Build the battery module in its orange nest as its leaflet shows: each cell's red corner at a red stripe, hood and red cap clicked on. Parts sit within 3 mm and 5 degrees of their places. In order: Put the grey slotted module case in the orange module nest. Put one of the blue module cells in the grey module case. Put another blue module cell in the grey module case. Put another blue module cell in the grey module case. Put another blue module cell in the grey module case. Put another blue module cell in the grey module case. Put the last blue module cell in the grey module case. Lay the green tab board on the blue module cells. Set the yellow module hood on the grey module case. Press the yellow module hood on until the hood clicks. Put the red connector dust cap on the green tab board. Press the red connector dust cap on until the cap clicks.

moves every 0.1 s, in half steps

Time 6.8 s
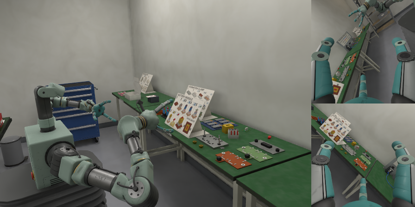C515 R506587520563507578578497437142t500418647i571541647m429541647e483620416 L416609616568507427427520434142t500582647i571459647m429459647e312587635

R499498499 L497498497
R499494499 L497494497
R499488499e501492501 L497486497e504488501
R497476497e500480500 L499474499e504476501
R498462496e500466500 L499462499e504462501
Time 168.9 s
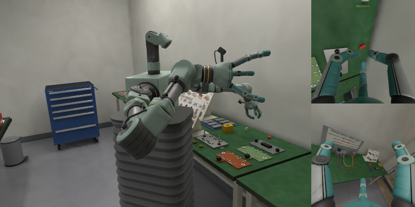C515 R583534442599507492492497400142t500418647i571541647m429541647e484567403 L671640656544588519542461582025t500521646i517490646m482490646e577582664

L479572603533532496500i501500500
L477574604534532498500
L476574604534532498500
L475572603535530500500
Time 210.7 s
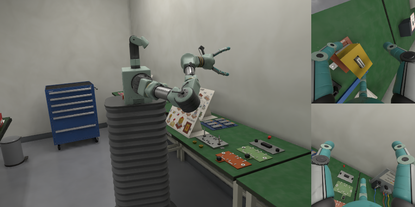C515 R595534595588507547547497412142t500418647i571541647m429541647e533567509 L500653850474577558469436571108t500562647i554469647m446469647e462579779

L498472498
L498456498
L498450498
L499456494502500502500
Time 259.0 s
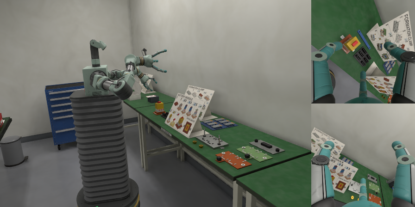C515 R511534678588507547547497412142t500418647i571541647m429541647e449567591 L485608840560577523572436527110t500563646i554469646m446469646e389577861

hold
hold
hold
hold
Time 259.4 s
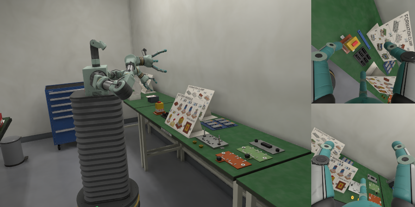C515 R510534677588507547547497412142t500418647i571541647m429541647e449567591 L485608840560577523572436527110t500563646i554469646m446469646e389577861

done
